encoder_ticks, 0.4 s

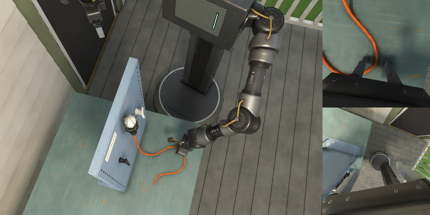R joints 157 35 -131 119 -73 49 -157, 400 -299 1355, -5 -2 -100, -68 -74 5, 110. L joints 70 20 -124 70 -35 0 61, 524 184 774, 3 -20 -98, -99 -14 0, 49. Torso joints 876. Camera 861 269 2233, -31 -19 -93, -53 85 0
3829,2449,560,3401,1223,2605,263,110,2841,2278,637,2847,1648,2052,2744,49,876

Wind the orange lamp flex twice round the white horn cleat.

3829,2449,560,3400,1223,2605,263,110,2838,2276,637,2841,1650,2053,2742,9,876
